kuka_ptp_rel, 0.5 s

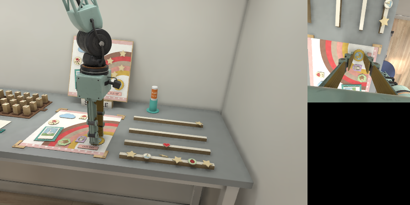R joints 47 37 123 0 20 44, 458 -463 35, 0 0 -100, -100 2 0, 42. Torso joints 121. Camera -198 -687 464, 92 3 -39, 6 -99 8

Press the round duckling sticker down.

GRIP(12.9)
